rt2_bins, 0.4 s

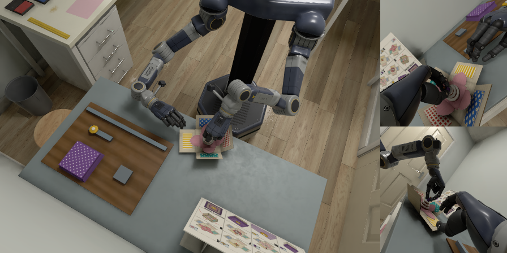R 597 -182 64, 28 71 -64, 24 60 76, 28, tips 15 25 124, 24 69 125, 6 69 125, -10 40 66, -22 39 60. L 602 -44 70, 8 -7 -99, -96 26 -9, 3, tips 15 -38 124, 25 -58 125, 6 -56 125, -10 -43 56, -22 -41 51. Base. Camera 1025 12 1020, -41 -14 -90, -34 94 1

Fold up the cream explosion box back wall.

0 129 127 127 129 128 128 180 128 128 128 128 128 128 128 128 128 128 128 128 128 128 128 128 128 136 128 128 128 255 128 128 128 128 128 128 128 128 128 128 128 128 128 128 128 128 128 128
